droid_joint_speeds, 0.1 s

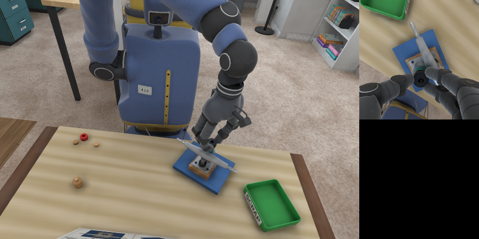R joints 162 -4 -129 101 -26 63 -90, 570 198 138, -1 -1 -100, 46 -89 1, 17, tips 0 -20 176, 15 20 178, -15 20 177. Torso joints 225. Camera 1000 58 625, -72 6 -69, 0 100 8

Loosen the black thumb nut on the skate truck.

[0.17, -0.12, -0.27, 0.03, 0.60, 0.05, -1.62, 0.99, 0.000, 0.000, 0.000, 0.000, 0.000, 0.000, 0.000, 0.000, 0.000, 0.000]
